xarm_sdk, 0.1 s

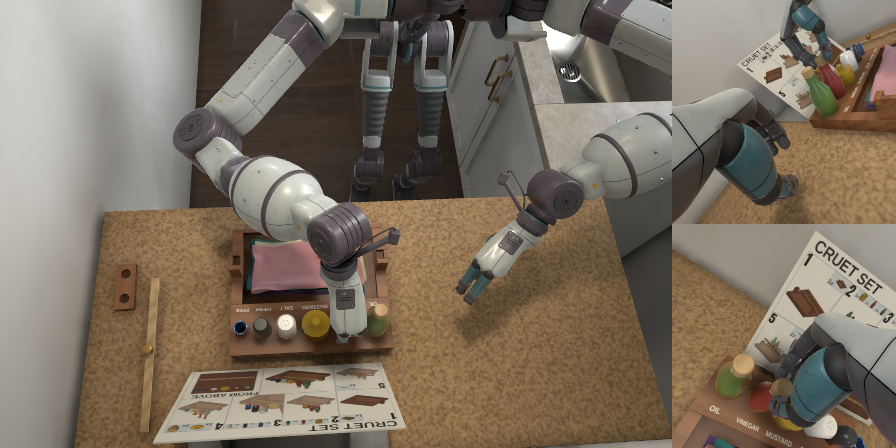R 784 -230 160, -15 2 -99, 99 2 -15, 19, tips 22 32 153, 30 74 155, 6 69 154. L 709 40 132, 23 -19 -95, -72 62 -30, 40, tips 21 -28 153, 30 -88 155, 6 -88 154. Base. Camera 1051 -296 1214, -41 4 -91, 2 100 3
right.set_servo_cartesian([784.5, -229.6, 159.9, -171.6, -1.2, 90.9])
right.set_gripper_position(133)
right.move_thumb(21.9, 32.1, 152.9)
right.move_index(29.5, 73.6, 154.7)
right.move_middle(6.1, 68.7, 153.9)
left.set_servo_cartesian([709.3, 40.5, 131.7, -162.4, 0.4, -130.6])
left.set_gripper_position(283)
left.move_thumb(21.0, -28.2, 153.0)
left.move_index(29.8, -88.2, 154.7)
left.move_middle(6.0, -88.1, 154.1)
base.move(0.0, 0.0, 0.0)

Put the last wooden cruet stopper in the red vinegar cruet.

right.set_servo_cartesian([784.6, -229.4, 159.1, -171.5, -1.3, 90.9])
right.set_gripper_position(131)
right.move_thumb(21.9, 31.2, 152.9)
right.move_index(29.5, 74.6, 154.8)
right.move_middle(6.1, 69.7, 153.9)
left.set_servo_cartesian([709.5, 40.5, 131.5, -162.4, 0.4, -130.6])
left.set_gripper_position(284)
left.move_thumb(21.2, -28.5, 153.0)
left.move_index(29.7, -87.4, 154.7)
left.move_middle(6.0, -87.8, 154.1)
base.move(0.1, 0.0, 0.0)
